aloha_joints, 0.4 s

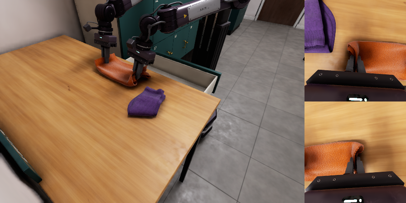R joints 20 -1 0 61 -14 -64 6, 599 -173 835, 27 13 -95, 13 -99 -9, 8. L joints 22 -2 -30 60 -8 -63 46, 572 30 835, 29 -6 -95, 13 -99 10, 9. Torso joints 888. Base. Camera 941 499 1227, -52 -52 -68, -71 70 2
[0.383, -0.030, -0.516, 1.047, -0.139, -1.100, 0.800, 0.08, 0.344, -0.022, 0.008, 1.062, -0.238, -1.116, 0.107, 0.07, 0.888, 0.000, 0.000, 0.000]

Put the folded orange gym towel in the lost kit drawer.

[0.180, 0.101, -0.643, 1.467, -0.061, -1.372, 0.851, 0.04, 0.058, 0.034, -0.113, 1.517, -0.191, -1.315, 0.163, 0.04, 0.888, 0.000, 0.000, 0.000]
